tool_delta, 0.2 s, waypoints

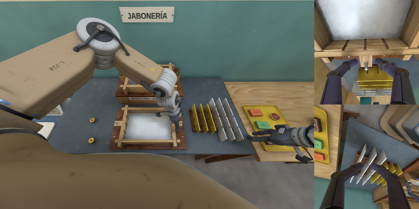R 429 472 140, -12 94 32, -94 0 -35, 16, tips 0 -16 146, 0 16 147. L 116 536 225, 32 95 -1, 0 1 100, 43, tips 0 30 146, 0 -30 146. Base. Head 15 57. Camera 604, 0 84 54, 100 0 0

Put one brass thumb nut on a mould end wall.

R500500500500500500499t500500500i500500500 L509504473499500496493t500498499i500504500
